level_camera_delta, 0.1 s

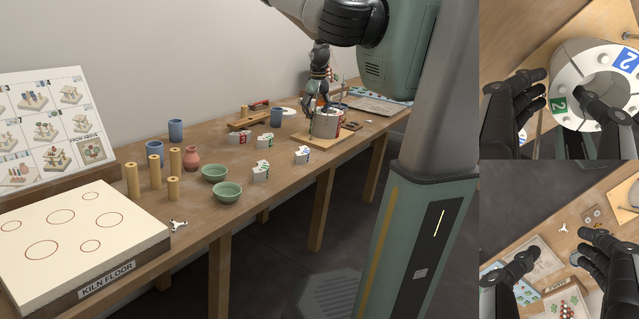R 708 185 1499, 0 100 0, -95 0 -30, 49, tips 0 -35 144, 23 33 146, 0 33 146, -23 33 146. L 335 428 1351, 7 100 -1, 99 -7 9, 37, tips 0 28 145, 23 -25 146, 0 -26 146, -23 -26 146. Base. Camera 536, 2 44 90, 100 -5 0

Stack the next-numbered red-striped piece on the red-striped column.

R500500500500500500501t500500500i500501500m500501500r500501500 L500492500500500500505t500504500i500495501m500496500r500496501 B500500500
